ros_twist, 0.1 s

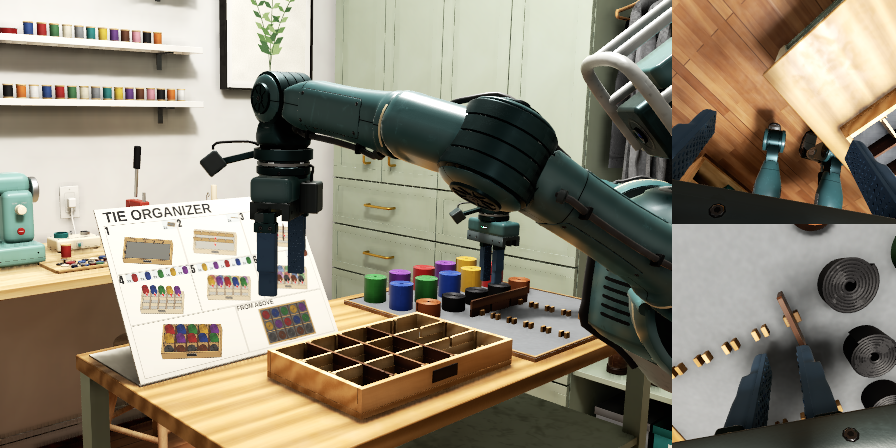R 287 -537 92, 0 1 -100, 66 -75 -1, 23. L 533 183 241, 0 0 -100, 0 -100 0, 110. Base. Camera 289 1025 443, 21 -97 -16, -98 -21 2

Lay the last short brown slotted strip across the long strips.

right_twist: {linear: {x: -0.066, y: -0.177, z: -0.003}, angular: {x: 0.02, y: -0.01, z: 0.65}}
right_gripper: {position: 0.023}
left_twist: {linear: {x: 0.000, y: 0.000, z: 0.000}, angular: {x: 0.00, y: 0.00, z: 0.00}}
left_gripper: {position: 0.110}
cmd_vel: {linear: {x: 0.000, y: 0.000}, angular: {z: 0.00}}
